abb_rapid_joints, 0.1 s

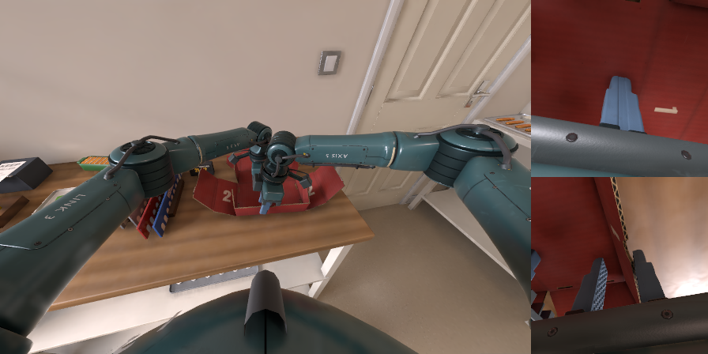R joints 89 20 -98 96 -91 69 -20, 449 7 59, 5 21 -98, -99 -9 -7, 31. L joints 83 1 -96 46 -91 80 -45, 581 19 15, 1 0 -100, 100 0 1, 0. Torso joints 400. Base. Head 0 42. Camera 111 0 475, 74 0 -67, 0 -100 0
T_ROB_R: MoveAbsJ [89.0,20.5,-98.3,95.7,-91.3,69.2,-20.0], vmax, fine, tool0;
T_ROB_R: g_MoveTo 30.6;
T_ROB_L: MoveAbsJ [82.6,1.1,-96.4,45.9,-91.2,79.7,-44.6], vmax, fine, tool0;
T_ROB_L: g_MoveTo 0.0;
Set_torso [400.1];
Set_base [0.0,0.0,0.0];
Set_head [0.0,42.1];

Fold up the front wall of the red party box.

T_ROB_R: MoveAbsJ [86.0,23.5,-96.1,94.6,-88.7,65.5,-25.4], vmax, fine, tool0;
T_ROB_R: g_MoveTo 19.5;
T_ROB_L: MoveAbsJ [81.4,0.5,-96.8,44.5,-91.0,79.5,-45.6], vmax, fine, tool0;
T_ROB_L: g_MoveTo 0.5;
Set_base [-0.1,0.1,0.0];
